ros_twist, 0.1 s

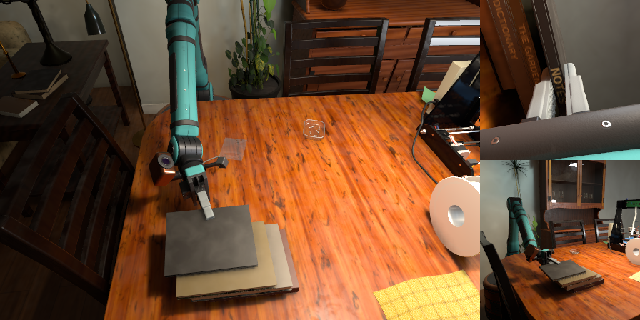R 957 31 87, 96 26 -12, 12 -1 99, 12. Camera 1381 57 680, -71 8 -69, 11 99 0

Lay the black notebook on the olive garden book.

twist: {linear: {x: 0.000, y: 0.000, z: 0.000}, angular: {x: 0.00, y: 0.00, z: 0.00}}
gripper: {position: 0.052}
